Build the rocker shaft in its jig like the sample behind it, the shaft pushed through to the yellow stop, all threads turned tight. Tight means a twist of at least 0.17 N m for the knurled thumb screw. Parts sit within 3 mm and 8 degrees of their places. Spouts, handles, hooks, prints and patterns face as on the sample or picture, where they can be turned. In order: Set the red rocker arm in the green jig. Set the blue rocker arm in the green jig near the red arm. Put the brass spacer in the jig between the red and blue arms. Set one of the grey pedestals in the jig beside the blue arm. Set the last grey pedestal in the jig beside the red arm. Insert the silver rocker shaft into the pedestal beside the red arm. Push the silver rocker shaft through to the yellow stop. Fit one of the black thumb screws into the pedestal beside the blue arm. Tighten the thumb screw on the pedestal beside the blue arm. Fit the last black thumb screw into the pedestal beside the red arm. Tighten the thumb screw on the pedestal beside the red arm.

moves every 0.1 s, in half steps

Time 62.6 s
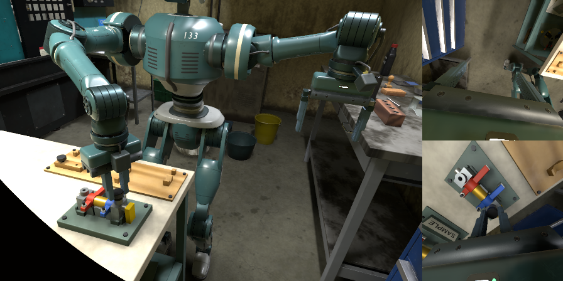C527 R453595366500600501578499562024e410524425 L568557383500600501404500527110e603511449

R500500500500622500500
R500500500500622500500e505484502
R500500500500622500500
R500500500500622500500
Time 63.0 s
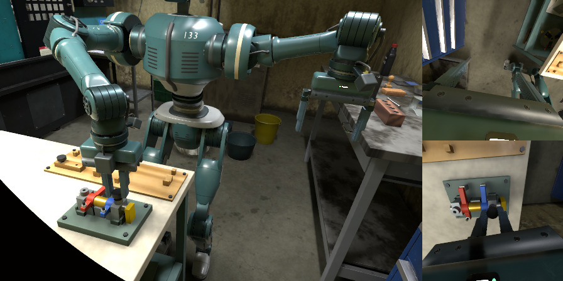C527 R453595366500600501598500478024e411521425 L568557383500600501404500527110e603511449

R500500500500624500500
R500500500500624500500
R500500500500622500500
R500500500500622500500
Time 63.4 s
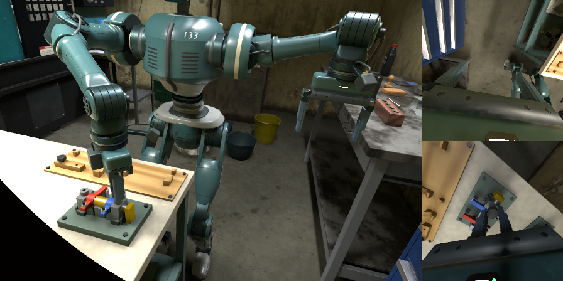C527 R453595366500600501544500410024e412519425 L568557383500600501404500527110e603511449

R500500500500622500500
R500502500500622500500
R500502500500624500500e516482502
R500502500500616500500
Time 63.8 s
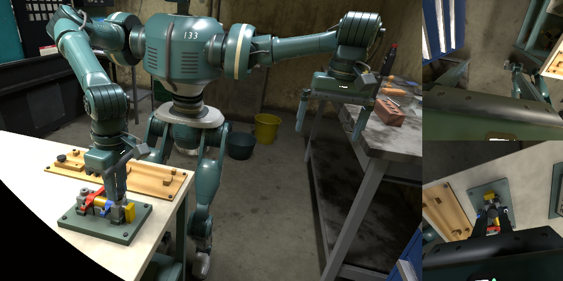C527 R453595366500600500458500409024e414516425 L568557383500600501404500527110e603511449

R500502500500574500500
hold
R500502500500504500500
hold
R500502500500500500510
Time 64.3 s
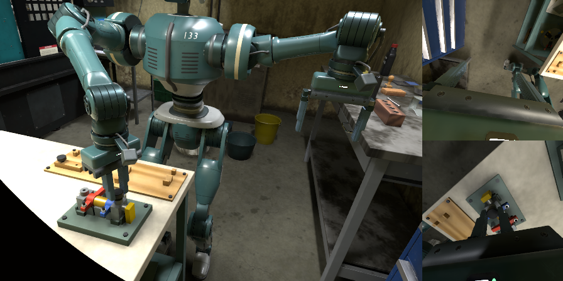C527 R453595366500600500439500421024e416515426 L568557383500600501404500527110e602512449

hold
hold
hold
R500498500500492500500
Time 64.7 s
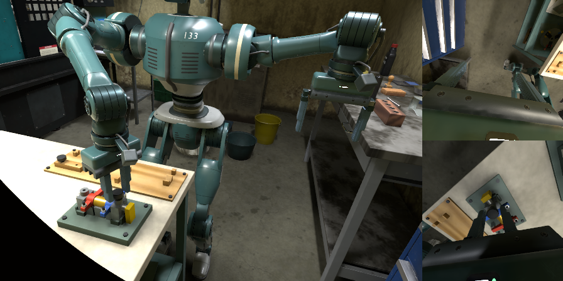C527 R453595366500600501439500421034e416515426 L568557383500600501404500527110e602512449

R500498500500450500500
R500500500500406500500
R500500500500382500500
R500500500500378500500
